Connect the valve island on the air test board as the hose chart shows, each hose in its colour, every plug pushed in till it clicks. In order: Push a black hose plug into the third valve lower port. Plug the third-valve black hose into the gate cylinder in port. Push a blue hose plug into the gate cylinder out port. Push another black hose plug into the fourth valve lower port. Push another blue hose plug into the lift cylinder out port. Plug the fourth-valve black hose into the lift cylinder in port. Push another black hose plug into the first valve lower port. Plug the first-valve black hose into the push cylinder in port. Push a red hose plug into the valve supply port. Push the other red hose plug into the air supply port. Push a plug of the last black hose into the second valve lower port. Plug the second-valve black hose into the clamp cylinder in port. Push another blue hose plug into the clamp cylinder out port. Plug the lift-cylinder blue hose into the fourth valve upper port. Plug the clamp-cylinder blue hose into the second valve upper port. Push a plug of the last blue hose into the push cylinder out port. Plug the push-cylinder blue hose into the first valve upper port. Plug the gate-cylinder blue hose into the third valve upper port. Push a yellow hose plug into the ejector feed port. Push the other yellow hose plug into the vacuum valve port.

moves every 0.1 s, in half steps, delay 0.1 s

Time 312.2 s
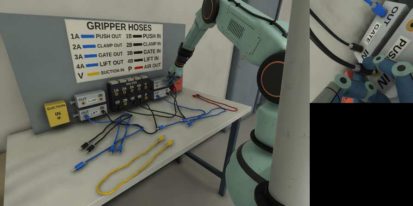C522 R527573517472590534443456569020t500528599i515502643m490501641e558475421

R488498514
R488498514
R491500511
R492500509
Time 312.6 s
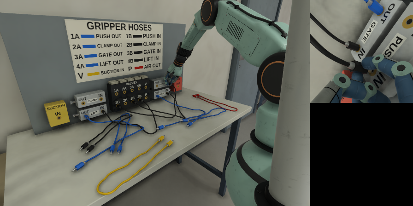C522 R525572519472590534443456569020t500528599i515500642m489499640e558476422

hold
R497502503
R502502499
R502504499
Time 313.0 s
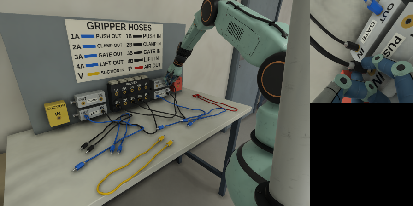C522 R525572519472590534443456569020t500528599i515500642m489498640e557477422

hold
hold
hold
hold
